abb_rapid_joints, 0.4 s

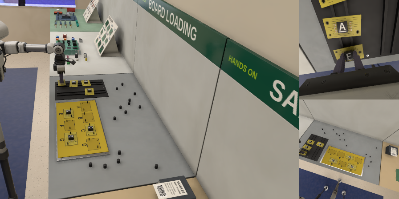R joints -56 90 88 112 90 92 -15, 699 -1 893, 0 1 -100, -66 -75 0, 25. Torso joints 625. Base. Camera -517 -1285 1729, 78 39 -48, 49 -87 9
MoveAbsJ [-55.9,89.7,88.2,112.4,89.7,92.1,-15.3], vmax, fine, tool0;
g_MoveTo 24.8;
Set_torso [625.2];
Set_base [0.0,0.0,0.0];

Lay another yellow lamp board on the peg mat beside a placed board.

MoveAbsJ [-52.3,91.2,84.4,121.0,86.2,94.5,-27.2], vmax, fine, tool0;
g_MoveTo 0.0;
